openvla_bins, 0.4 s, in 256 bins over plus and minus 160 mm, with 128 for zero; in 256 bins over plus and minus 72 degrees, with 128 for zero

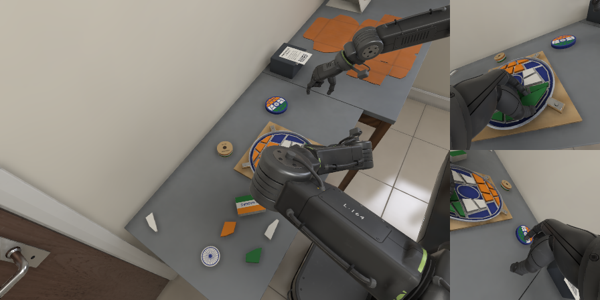R 324 -201 868, 9 55 83, -99 -5 15, 37, tips 12 5 105, 13 73 105, 5 37 62, -8 34 55, -18 33 50. L 282 20 823, 21 24 95, 93 25 -28, 13, tips 13 -20 104, 13 -55 106, 5 -37 60, -8 -34 53, -18 -33 49. Base. Camera 757, -9 -55 -83

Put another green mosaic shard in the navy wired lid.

128 128 128 128 128 128 117 128 128 128 128 128 128 128 128 128 128 128 128 128 128 128 128 129 130 128 127 128 43 127 132 128 128 124 129 128 128 128 128 128 128 128 128 129 128 128 128
